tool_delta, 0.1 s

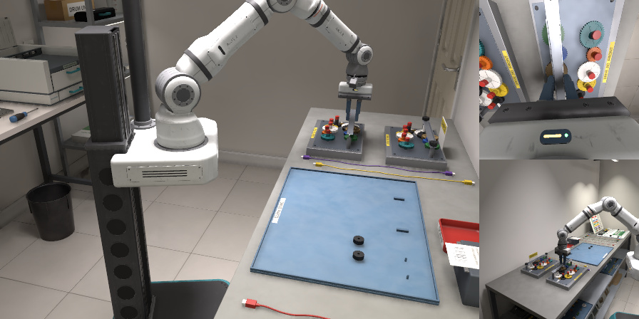R 399 512 1465, 0 100 0, -96 0 28, 19. Base. Camera 615, 0 42 91, 100 0 0

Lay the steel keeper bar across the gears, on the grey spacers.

R500500506500500500481 B500500500
